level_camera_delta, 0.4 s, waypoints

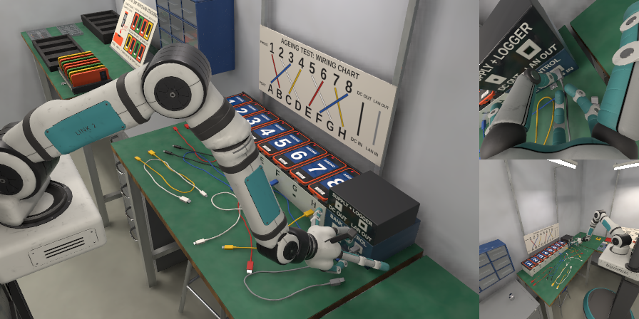R 253 792 759, 72 53 45, -45 85 -28, 22, tips 0 -18 146, 112 -36 129, 10 15 146, -11 17 147, -112 -36 129. Base. Camera 861, -1 57 82, 100 1 0

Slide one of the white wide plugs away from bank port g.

R489488493492500513506t500496500i500500500m503503500r498501500l499500499 B500500500
